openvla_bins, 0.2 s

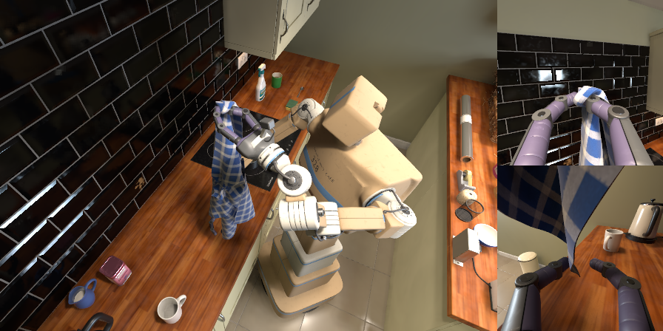R -125 296 1208, -7 85 -52, -100 -7 3, 27, tips 0 -22 146, 0 22 146. L -61 -130 641, -68 -69 26, 71 -53 46, 0, tips 0 6 147, 0 -8 148. Camera 2165, 3 -64 -77

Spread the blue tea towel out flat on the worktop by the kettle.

128 128 128 128 128 128 38 128 130 128 128 125 128 128 128 128 128 128 128 0 128 128 128 128 128 128
